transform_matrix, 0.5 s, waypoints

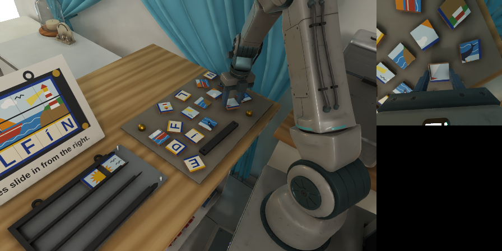R 363 -356 41, 0 -1 -100, -66 -75 0, 49. Camera 189 395 626, 29 -66 -70, -87 -48 9
matrix: 0.748 -0.663 -0.001 0.363 -0.663 -0.748 -0.005 -0.356 0.003 0.005 -1.000 0.041; gripper: 0.049

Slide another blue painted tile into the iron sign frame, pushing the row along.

matrix: 0.919 -0.394 0.002 0.393 -0.394 -0.919 -0.007 -0.306 0.005 0.005 -1.000 0.061; gripper: 0.039
